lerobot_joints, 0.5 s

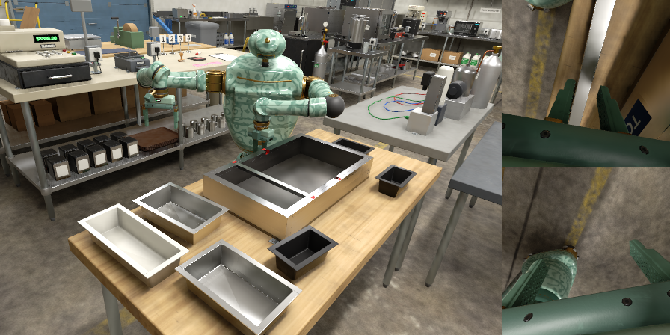R joints 111 77 -76 110 -134 134 163, 471 -414 929, 1 0 -100, 0 -100 0, 110. L joints 109 13 -98 117 -123 99 -140, 398 -1 798, 1 0 -100, 55 83 0, 31. Torso joints 165. Base. Camera 1804 -28 1431, -89 0 -45, -3 100 6
{"right_j1.pos": 110.9, "right_j2.pos": 77.4, "right_j3.pos": -75.8, "right_j4.pos": 109.6, "right_j5.pos": -133.7, "right_j6.pos": 134.4, "right_j7.pos": 163.1, "right_grip.pos": 100, "left_j1.pos": 109.2, "left_j2.pos": 12.8, "left_j3.pos": -98.2, "left_j4.pos": 116.9, "left_j5.pos": -122.9, "left_j6.pos": 99.1, "left_j7.pos": -139.8, "left_grip.pos": 28, "t1.pos": 165.0, "forward.pos": 0.0, "left.pos": 0.0, "turn_left.pos": 0.0}

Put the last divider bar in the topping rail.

{"right_j1.pos": 110.9, "right_j2.pos": 77.4, "right_j3.pos": -75.8, "right_j4.pos": 109.6, "right_j5.pos": -133.7, "right_j6.pos": 134.4, "right_j7.pos": 163.1, "right_grip.pos": 100, "left_j1.pos": 106.6, "left_j2.pos": 11.7, "left_j3.pos": -100.7, "left_j4.pos": 115.1, "left_j5.pos": -125.2, "left_j6.pos": 96.8, "left_j7.pos": -139.0, "left_grip.pos": 28, "t1.pos": 164.9, "forward.pos": 0.0, "left.pos": 0.0, "turn_left.pos": 0.0}
